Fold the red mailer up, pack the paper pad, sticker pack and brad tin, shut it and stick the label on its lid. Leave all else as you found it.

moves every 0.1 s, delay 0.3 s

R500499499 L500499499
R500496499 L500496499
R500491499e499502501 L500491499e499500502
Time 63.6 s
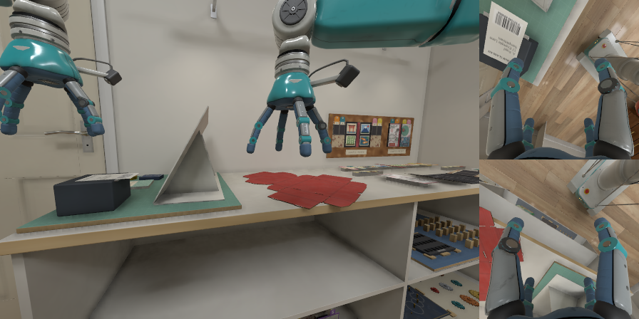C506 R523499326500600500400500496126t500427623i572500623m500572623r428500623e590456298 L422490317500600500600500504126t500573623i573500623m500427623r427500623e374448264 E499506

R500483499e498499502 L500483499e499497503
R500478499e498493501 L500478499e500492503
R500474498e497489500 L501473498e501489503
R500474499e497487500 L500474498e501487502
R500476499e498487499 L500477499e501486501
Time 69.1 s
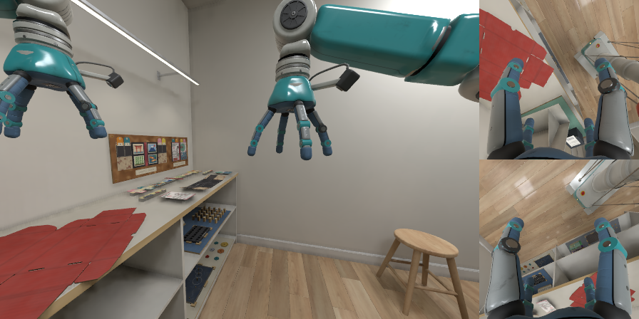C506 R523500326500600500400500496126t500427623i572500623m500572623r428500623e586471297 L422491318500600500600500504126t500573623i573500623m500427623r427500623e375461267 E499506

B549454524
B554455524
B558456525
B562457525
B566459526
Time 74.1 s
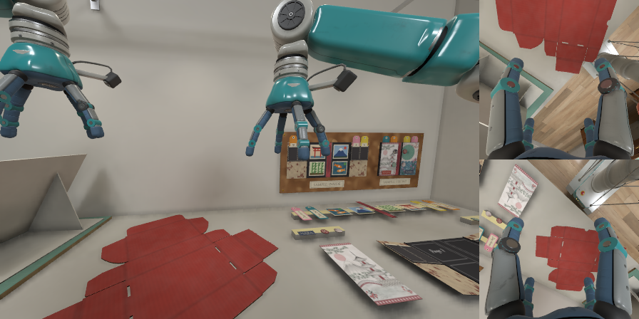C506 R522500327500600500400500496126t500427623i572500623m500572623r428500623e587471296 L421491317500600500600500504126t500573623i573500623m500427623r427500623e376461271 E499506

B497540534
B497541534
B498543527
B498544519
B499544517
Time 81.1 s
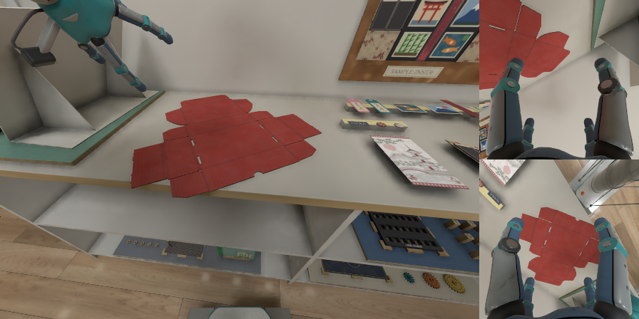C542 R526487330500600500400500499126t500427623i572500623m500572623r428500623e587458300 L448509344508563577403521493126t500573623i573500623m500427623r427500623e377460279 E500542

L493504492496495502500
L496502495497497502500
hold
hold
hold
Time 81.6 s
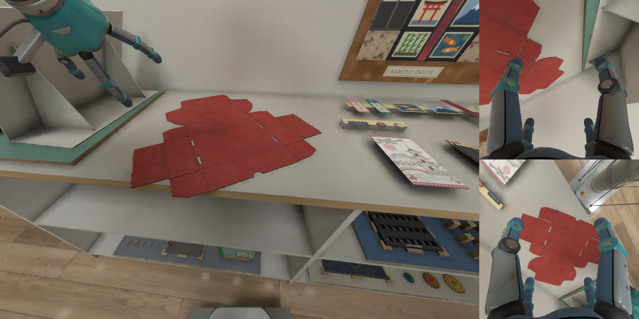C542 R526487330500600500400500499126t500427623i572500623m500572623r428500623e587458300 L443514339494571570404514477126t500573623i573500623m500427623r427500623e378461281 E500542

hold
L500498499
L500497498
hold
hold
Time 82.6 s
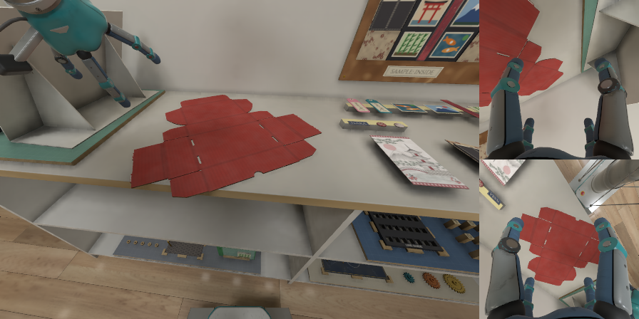C542 R526487330500600500400500499126t500427623i572500623m500572623r428500623e587458300 L442514338493572569404513477126t500573623i573500623m500427623r427500623e379460281 E500542

Lt500523480i524500479m500476479r476500479
Lt500514486
hold
hold
hold
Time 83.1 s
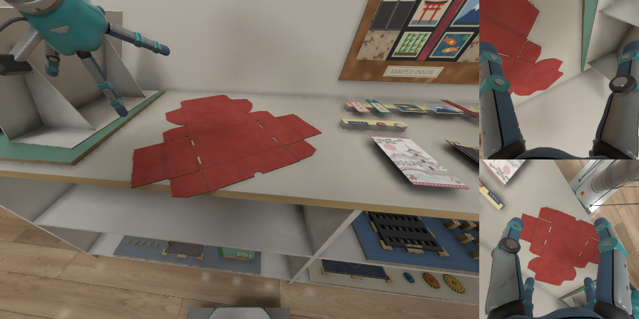C542 R526487330500600500400500499126t500427623i572500623m500572623r428500623e587458300 L442514338493572569404513477126t500601603i600500604m500400604r400500604e379460281 E500542

Rt500499500i501500500m500501500r499500500
Rt500492496i508500496m500508496r492500496
Rt500481489i519500489m500519489r481500489
Rt500473481i527500481m500527481r473500481
Rt500477480i525500479m500525479r475500479
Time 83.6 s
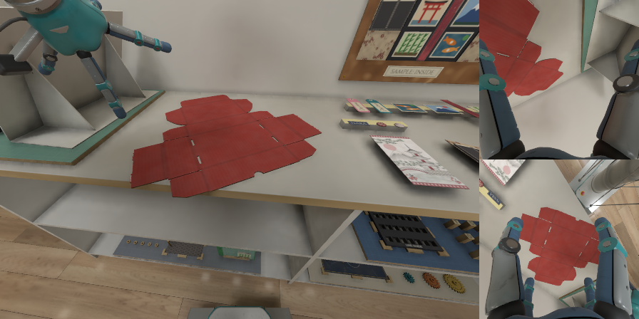C542 R526487330500600500400500499126t500426623i573500623m500573623r427500623e587458300 L442514338493572569404513477126t500604600i604500601m500396601r396500601e379460281 E500542

Rt500486486
hold
hold
hold
R501507507503500501500t500503503i498500502m500498502r502500502e505496498 L499503501t500497503i498500502m500502502r502500502
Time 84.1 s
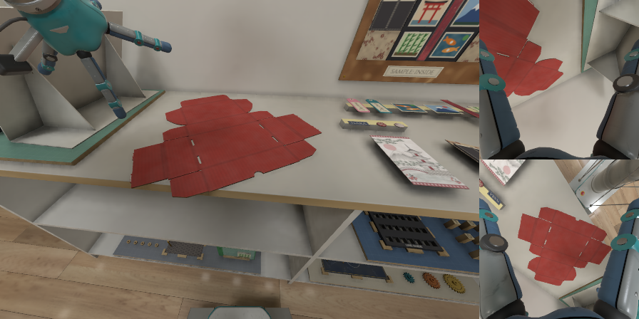C542 R526487330500600500400500499126t500396601i602500602m500603602r397500602e587458300 L442514338493572569404513477126t500604600i604500601m500396601r396500601e379460281 E500542

R503515516506500501500t500503504i496500505m500495505r505500505e510493497 L499507503i495500505m500505505r505500505e500502501
R505518520508500502500t500502502i499500502m500498502r502500502e510499498 L499509503t500499502i498500502m500502502r502500502
R504518520508500502500t500505503i495500504m500496503r504500503 L500509503t500496503i495500504m500504504r505500504
R504519519508500502500t500511508i491500507m500495503r505500503 L499510503t500492506i495500503m500505503r505500503
R504519520508500502500t500512509i493500505m500496502r504500502 L499510503t500489508i496500502m500505503r504500502
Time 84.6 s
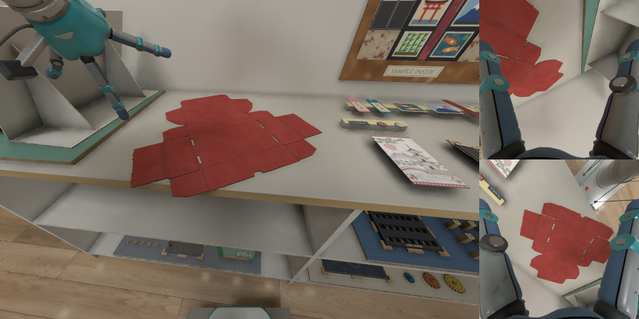C542 R526491335499600505400499499126t500398603i600500605m500599606r401500606e589456300 L442516339493572569404513477126t500601604i599500606m500401606r401500606e379461281 E500542

R504518520508499501500t500510508i498500500r501500499 L499509504501500500500t500489507i499500499m500502500r501500499
R504518520507499501500t500507505i502500497m500502497r498500497 L499509503t500492506i502500497m500499498r498500497
R504518519507500502500t500506505i503500496m500514486r486500486 L498509503t500491507i514500486m500486486r486500486
R504518519508500502500t500510506i506500494 L498510503t500496502i507500493m500492493r493500493
R505518519508500502500t500505502i509500492m500506494r494500494 L499509503t500488506i493500505m500506505r507500505
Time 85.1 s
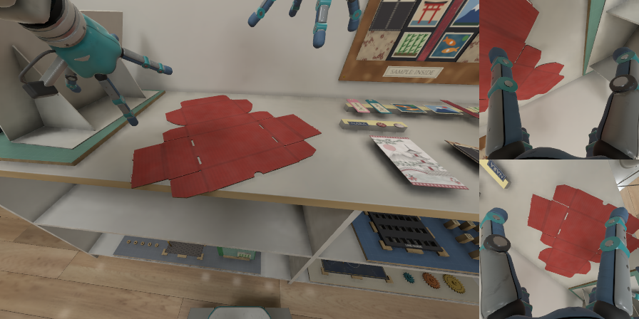C542 R528502347495598519400496498126t500412614i590500614m500591613r409500613e592462299 L442522342493571570404514477126t500589612i590500614m500410614r410500614e380464282 E500542

R504519520508500501500t500512505i499500501m500492507r508500507 L500509503t500494504i501500498m500499498r499500498
R504519520508500501500t500505503i506500494m500497502r502500502 L499509503t500492506i500500499m500504502r500500499
R504518520507499502500t500506504i498500500m500497502r503500502 L498509504501499500500t500494504m500504501
R504517520507500502500t500504502i499500499m500500498r500500499 L499509504t500492502i503500496m500509505r497500496
R504518519508500501500t500505501i501500498m500501498r501500499 L499509503t500493500i503500496m500510506r497500496
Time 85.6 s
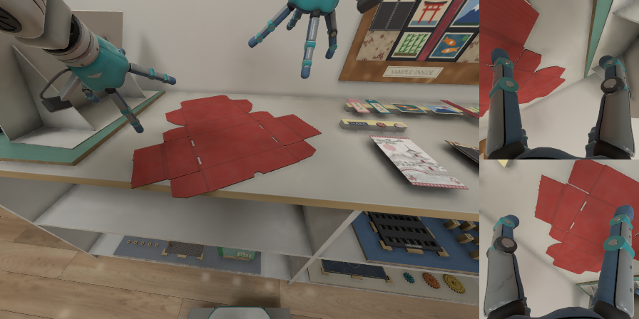C542 R530513358492594533400493497126t500425621i592500612m500594611r406500611e593468298 L441528344493571570404514477126t500577620i590500614m500407611r410500614e380468282 E500542

R504519519508500501500i499500499m500498499r498500497 L499509503t500496500i506500495m500512508r494500495
R504519519508499502500i493500504m500492505r495500495 L499509503t500501500i514500486m500511507r486500486
R504518520508499502500i490500506m500489507r485500485 L499509503m500511506
R505518520508500502500t500499500i491500506m500488508 L499509503t500500501m500512503
R504518520508500501500i487500508m500487508 L499509503t500496500m500511502
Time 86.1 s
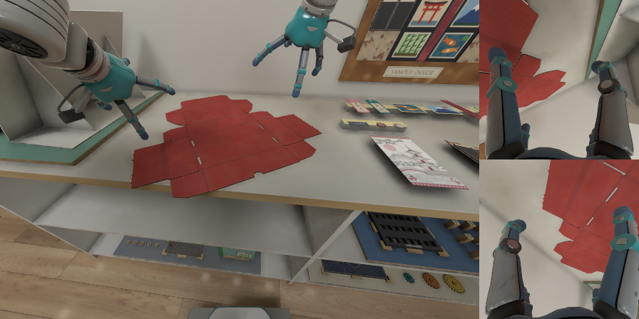C542 R532524369489589545401491495126t500431623i591500612m500591612r410500614e593475298 L440534346492571570404514476126t500568623i593500612m500419619r407500612e381472283 E500542

R504519519507500501500t500498500i488500506m500488506 L499509503t500492500i504500495m500513501r496500495
R504518520507500502500t500489495i487500504m500488503 L499509504t500490500m500512500
R504518520508500502500i488500502m500488502 L499509504t500492500m500512500
R504519519508500501500i487500500m500488500 L499509503501500499500t500493500m500511500
R504518519508500501500t500497499i488500500m500489500 L499509503t500495499m500512500
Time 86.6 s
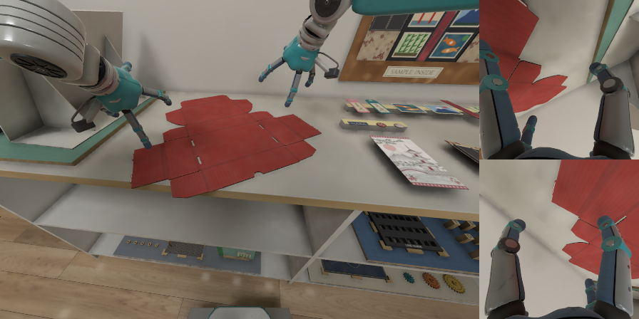C542 R534534381486581556401488493126t500430623i574500622m500573623r398500602e591482297 L440540348492571570404514476112t500563624i601500603m500438623r399500603e382475283 E500542

R504518520508500502500i488500500m500489500 L498509503t500494499m500512500
R504517518507500502500i488500500m500489500 L498509503t500493500m500510500
R502510511i488500500m500489500 Lt500492500m500505500e502500502
R501502503502500500500i488500500m500489500 L500501500t500492500m500503500
R500498500t500506503i497500500m500497500r500500501 L500501499t500492500
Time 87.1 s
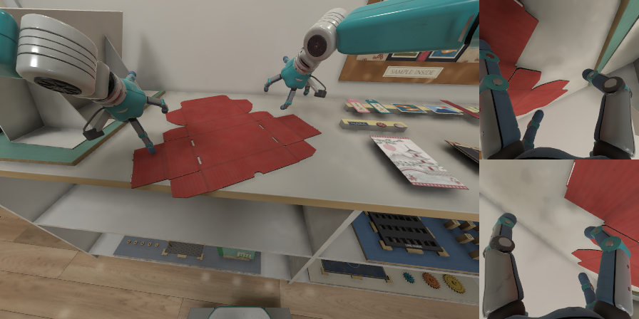C542 R536545392483572567401486491122t500419619i555500623m500555623r397500602e584489296 L439545351493570571404515476083t500552623i601500603m500455623r399500603e383479283 E500542

Rt500518507i484500498m500484498r510500510 Lt500496500i495500505m500512498r505500505
Rt500511504i496500500m500495500r505500505 Lt500486497i484500514m500526493r517500514
Rt500514501r512500508 Lt500476493i470500521m500536485r531500520
R499498500t500510499r507500504 Lt500474491i463500520m500531484r536500517
R499497500t500510499r506500503 Lt500482493i463500513m500517491r536500509
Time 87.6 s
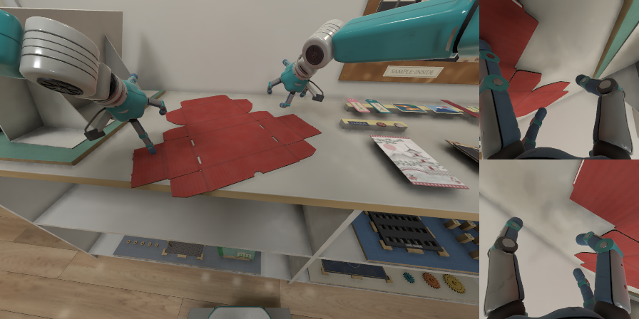C542 R537546395483570569401486490095t500430624i538500623m500539623r401500606e581491296 L439546351494571570404515476063t500541623i601500604m500465622r402500607e384478284 E500542

R499497499t500509500r509500506 Lt500492497i453500504m500503501r545500501
Rt500509500r511500508 Lt500499501i462500499m500495506r535500498
Rt500509500r513500508 Lt500527509i509500497m500462514r487500497
Rt500507500r514500507 Li502500496r495500496
Rt500506500i503500500m500503500r514500504 Lt500511504i490500496m500485506r508500496
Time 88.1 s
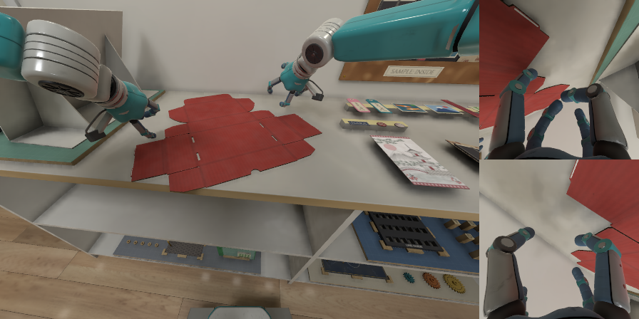C542 R536546394483570569401486490080t500446623i540500623m500540623r414500615e581491296 L439546351493571571404515476002t500512614i544500628m500497610r460500627e384479283 E500542

Rt500504500r511500502 Lt500502501i488500497m500494501r511500497
Rr512500501 Lt500507500i503500498m500491500r497500498
Rt500498500r512500500 Lt500510500i509500499m500489500r491500499
Rt500501500r512500500
Rr512500500
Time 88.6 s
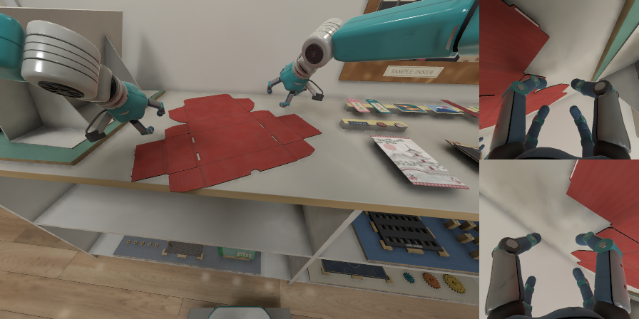C542 R536546394483570569401486490072t500456623i542500623m500542623r434500623e581491296 L439546351493570571404515476052t500533623i533500624m500468623r466500624e384479283 E500542

Rr512500500
Rt500502500i497500500m500497500r504500501
Rt500509499i486500498m500486498r510500500 Lt500498500i498500500m500502500r502500500
Rt500502500i498500500m500498500r502500500 Lt500494499i492500499m500508499r508500499
Rr504500499 Lt500498500i498500500m500502500r502500500
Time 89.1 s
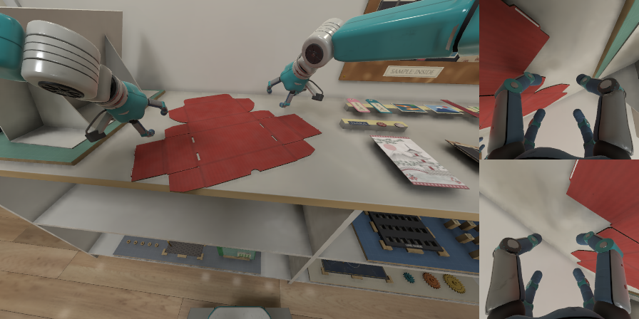C542 R536546394483570569401486490072t500457623i542500623m500542623r452500623e581491296 L439546351493570571404515476071t500543623i542500623m500458623r457500623e384479283 E500542

Rr504500500
Rr504500500
hold
Ri501500500
hold
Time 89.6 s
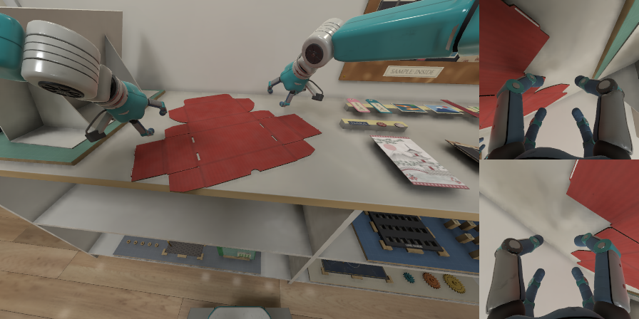C542 R536546394483570569401486490066t500460623i539500623m500539623r458500623e581491296 L439546351493570571404515476066t500540623i539500623m500461623r460500623e384479283 E500542

hold
R501502499500501500500 L501501504500501500500
R502506499500502500500 L503504508500502500500
R502509498500503500500 L503506510500502500500
R502509498 L503507509500502500500
R501509498 L502508506500502500500
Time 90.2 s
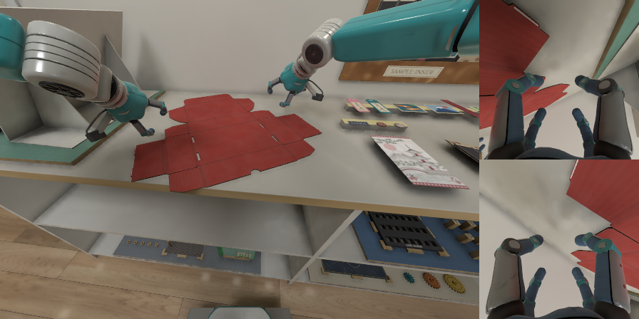C542 R536546395484570569401486491066t500460623i540500623m500540623r459500623e580491296 L439546352493570571404515476066t500540623i540500623m500460623r460500623e384479284 E500542

R501508499 L502509503
R501508499 L501511501
R500507499 L501511499
R500504499 L501506498
hold
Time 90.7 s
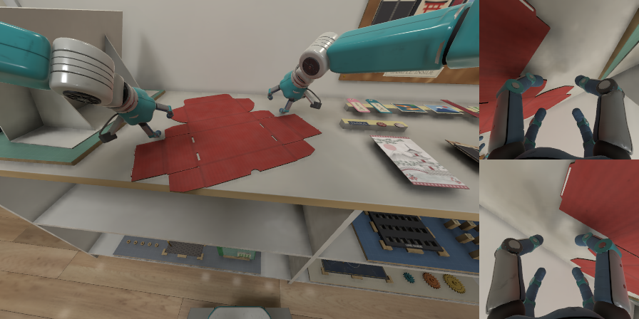C542 R537552394485570569401486493066t500460623i540500623m500540623r459500623e578494295 L440551356496570571403515480066t500540623i540500623m500460623r460500623e387482285 E500542

L500502499i506500501
Ri504500501 Li507500501
R501500498 Li508500501
R502500496i505500501 L504501497i509500501
R503499493i506500500 L508500495i510500501
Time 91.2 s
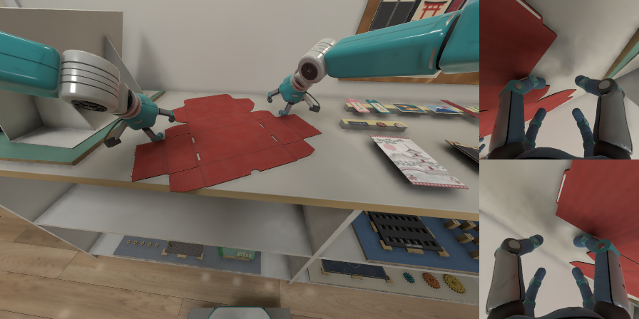C542 R537554394485570569401486493066t500460623i537500623m500540623r459500623e577495295 L441554356496570571403515480066t500540623i535500622m500460623r460500623e388484285 E500542

R504499491e515499499 L511499494i511500501
R504499490i507500500 L511498493i512500501
R507499486500501500500 L511499493500502500500i512500501
R511500480499502499500 L510500494499503500500i512500501
R514500477498502499500i507500500 L510501494498504500500
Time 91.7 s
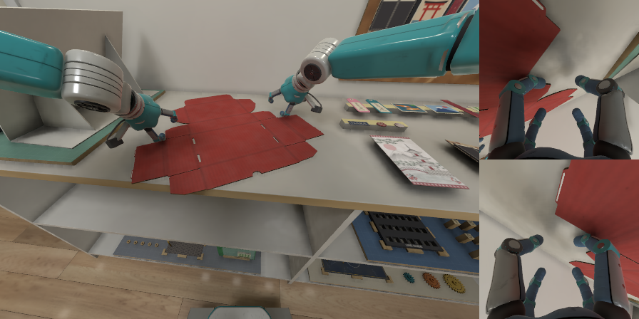C542 R538554392485570570401486493066t500460623i538500623m500540623r459500623e581495295 L443554355496571571403515479066t500540623i536500623m500460623r460500623e389484286 E500542

R514500476498502500500 L509501493498504500500i512500501
R514501476498502500500 L509502493498504500500
R514501475 L509502493498504500500i513500500
R513501475498501499500i507500501 L510502492498504500500
R513501476498502499500 L509503492498504500500
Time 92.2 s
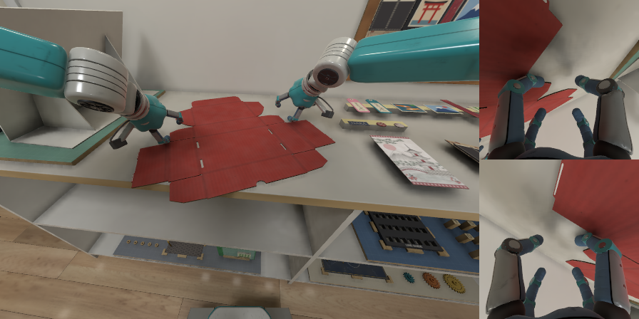C542 R543554382488572568401486496066t500460623i539500623m500540623r459500623e594496291 L448553353499572570402514484066t500540623i538500623m500460623r460500623e390484286 E500542

R512501476498502500500 L509503493498504500500i514500501
R512502475498502500500 L509502493498504499500
R512502474498502499500 L510502492498504499500i515500501
R512502474498502499500i508500501 L509503493498504500500i516500501
R511502475498502500500 L509503493498504500500
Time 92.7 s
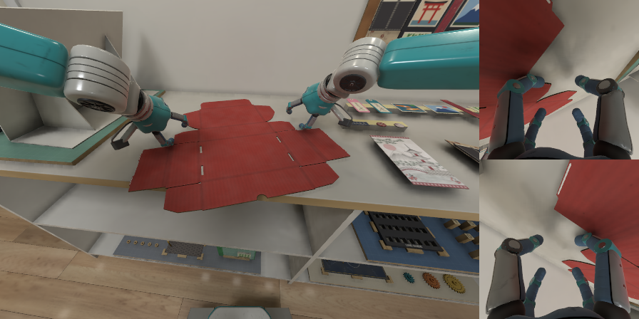C542 R550554370490574567401486500066t500460623i539500623m500540623r459500623e607497285 L452554350503574567401513491066t500540623i538500623m500460623r460500623e391484287 E500542

R511502475498502500500 L510503492498504500500i516500501e504498503
R510501474i509500500 L510503492498504500500i517500501
R510502474498502499500i510500500 L510503492498504500500
R510502474498502499500 L510503492498504500500
R509502474498502500500 L510503492498504500500i518500500
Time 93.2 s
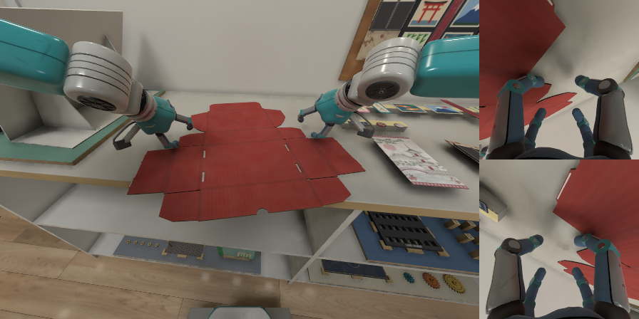C542 R556554357492576564401487504066t500460623i539500623m500540623r459500623e616497279 L457554348508576565401513497066t500540623i538500623m500460623r460500623e392482288 E500542

R509502474498502500500i510500500 L510503492498504500500
R508502474498502500500 L509503492498504500500
R508502473498502499500 L509503493498504500500
R507502473498502499500i511500501e511498489 L509503492498504500500i519500500
R507502473498502500500e511497489 L510503492498504500500
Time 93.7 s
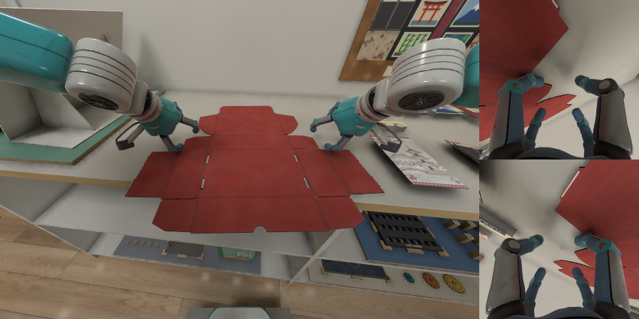C542 R560554344494578562401487508066t500460623i539500623m500540623r459500623e623497272 L461554345512578561401512504066t500540623i539500623m500460623r460500623e394481289 E500542

R507502474498502500500 L509504492498504500500i519500501
R505502483 L506504494
R503501494 L503503496
R501497501i512500501 L502498500
R501491503 L502493502
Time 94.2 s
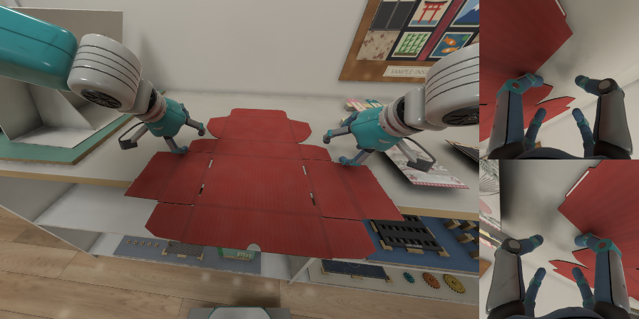C542 R564554330497580560401487512066t500460623i539500623m500540623r459500623e629496266 L466554342516580558401512511066t500540623i539500623m500460623r460500623e395480291 E500542

R501487505 L502489503i518500500
R501487505i502500500 L501488503i512500499
R500491503i493500500 L500491503i504500499
Ri491500499 Li489500499
R500498500i492500499 Li485500499
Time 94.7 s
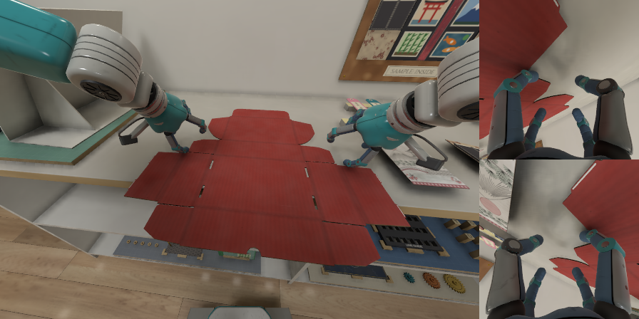C542 R565552330497580559402488512066t500460623i549500624m500540623r459500623e630494266 L466551343517580557401512512066t500540623i552500624m500460623r460500623e395479291 E500542

Li487500499
Li492500500
hold
R501499499
hold
